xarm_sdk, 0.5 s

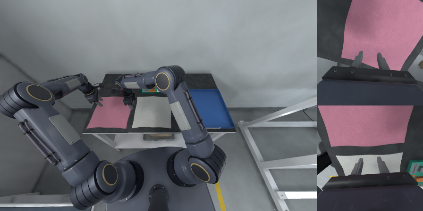R 504 107 837, 0 -1 -100, 99 -15 0, 42. L 571 336 832, 1 -11 -99, -100 -9 0, 42. Base. Camera 44 -10 1474, 55 -10 -83, -17 -99 0
right.set_servo_cartesian([504.2, 107.0, 837.0, -179.9, 0.6, 81.3])
right.set_gripper_position(328)
left.set_servo_cartesian([570.9, 336.5, 831.7, -180.0, -6.3, -85.1])
left.set_gripper_position(327)
base.move(0.0, 0.0, 0.0)

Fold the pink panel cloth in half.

right.set_servo_cartesian([509.4, 151.2, 795.1, -179.9, 0.1, 81.9])
left.set_servo_cartesian([543.9, 395.9, 797.9, -180.2, -0.1, -97.9])
